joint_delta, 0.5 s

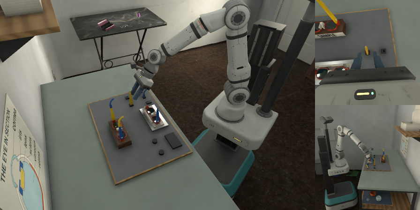R joints 51 10 118 37 25 -57, 441 -376 73, 52 -23 -82, -41 -91 0, 34. Torso joints 318. Base. Camera 987 247 741, -57 -48 -67, -65 76 0

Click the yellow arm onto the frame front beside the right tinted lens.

R492520497515479492500
